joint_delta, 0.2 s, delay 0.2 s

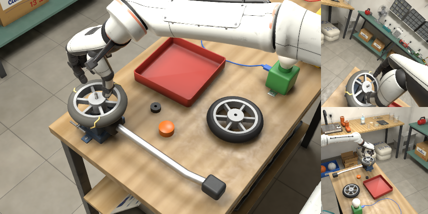R joints -13 19 83 -22 48 3, 742 151 171, 0 0 -100, 100 4 0, 36, tips 22 27 177, 22 106 178, 9 62 105, -14 57 94, -30 55 85. Torso joints 421. Camera 171 565 878, 42 -49 -76, -77 -64 -1

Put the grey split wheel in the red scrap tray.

R500504517503476513499t500500500i500500500m500500500r500500500l500500500
